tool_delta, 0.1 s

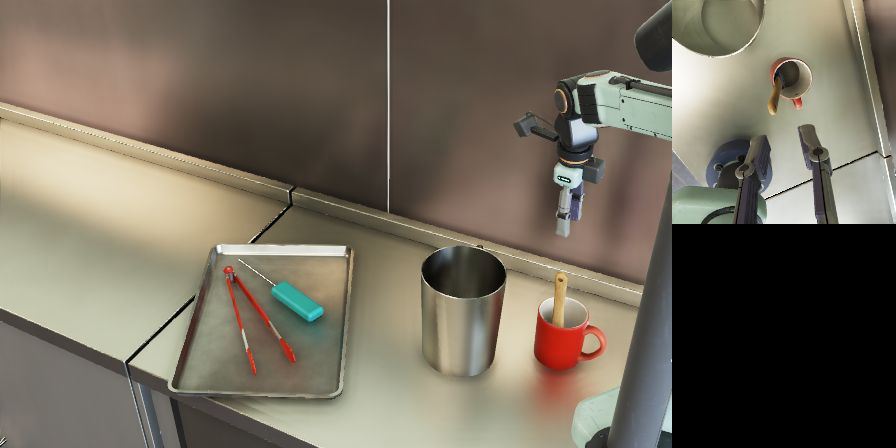R 300 669 931, 9 99 11, 59 -14 79, 26. Camera 975, -2 58 81, 100 4 0

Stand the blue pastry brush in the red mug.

R500502487
